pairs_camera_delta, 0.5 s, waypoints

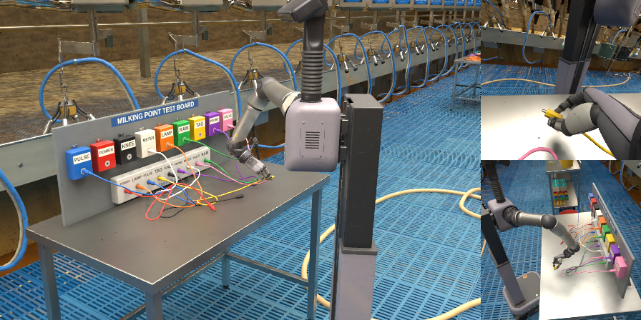R 121 73 2016, 58 67 46, 37 28 -89, 3, tips 14 29 105, 13 51 106, 6 37 54, -8 35 49. Base. Camera 1530, 0 -95 -30

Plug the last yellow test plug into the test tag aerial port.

position x=-62 y=-86 z=+11 rotation rx=+1.8 ry=-31.7 rz=-7.2 grip=-3 thumb thumb_x=+3 thumb_y=+21 thumb_z=-9 index index_x=+4 index_y=-20 index_z=-9 middle middle_x=+0 middle_y=+1 middle_z=-1 ring ring_x=+0 ring_y=+1 ring_z=-2 | base forward=+0 left=+0 turn_left=+0.0
